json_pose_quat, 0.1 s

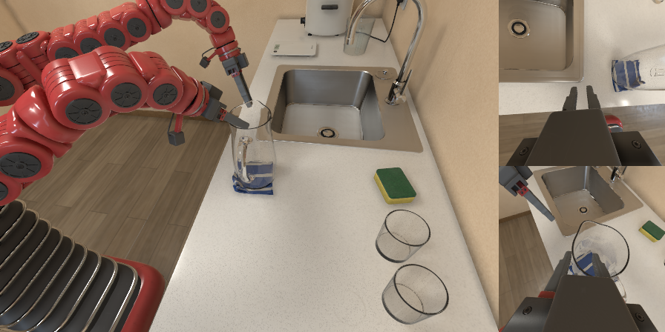R 700 313 1053, 34 57 -74, 86 -51 0, 40. L 682 506 982, 36 -21 -91, 9 -96 26, 18. Camera 866 -159 1418, -20 66 -72, 97 21 -8
{"right": {"position": [0.700, 0.313, 1.053], "rotation": [0.177, -0.812, -0.461, -0.311], "gripper": 0.040}, "left": {"position": [0.682, 0.506, 0.982], "rotation": [0.120, 0.974, 0.067, 0.178], "gripper": 0.018}}

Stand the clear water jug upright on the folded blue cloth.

{"right": {"position": [0.699, 0.312, 1.058]}, "left": {"position": [0.681, 0.507, 0.982]}}
